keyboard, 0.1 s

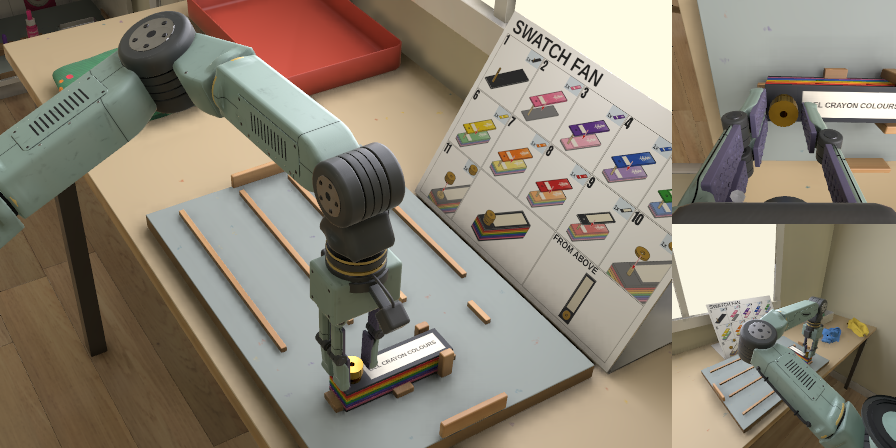R 28 820 767, 0 100 0, 86 0 51, 31. Base. Camera 903, 1 63 78, 100 -1 0

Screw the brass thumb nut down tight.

> w1 q12
